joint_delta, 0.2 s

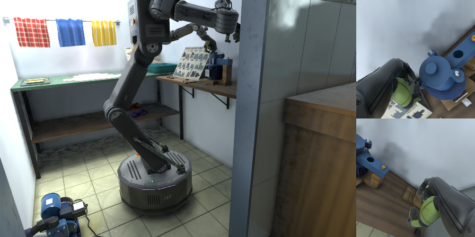R joints 62 50 -53 123 52 -90 52, 473 -184 1036, 0 0 -100, 99 13 0, 23, tips 17 21 106, 17 73 107, 6 44 74, -10 40 66, -21 39 60. L joints 60 41 -60 109 41 -85 55, 526 163 973, -1 1 -100, -100 3 1, 3, tips 18 -33 107, 18 -58 108, 7 -44 68, -10 -41 61, -22 -40 55. Torso joints 457. Base. Camera -329 -1296 1027, 35 88 -32, 93 -38 -3

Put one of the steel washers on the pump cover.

R500500500500500500500501t500500500i500501500m500500500r500500500l500500500 L496501499499496505501497t500498499i500503499m500500500r500500500l500500500 B500500500
